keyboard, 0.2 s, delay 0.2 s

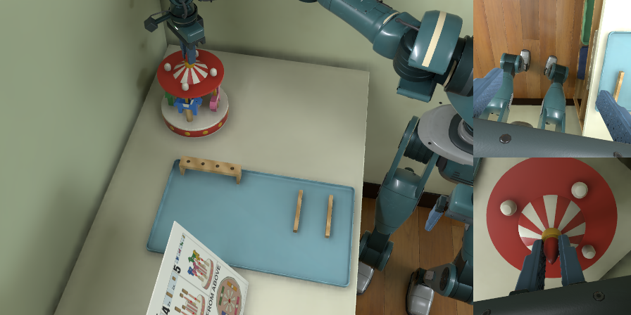R -132 863 940, 1 100 1, -58 0 82, 16. L 420 810 392, 0 100 0, -91 0 40, 110. Base. Camera 1870, -1 82 58, 100 1 0

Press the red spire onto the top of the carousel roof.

R> z14
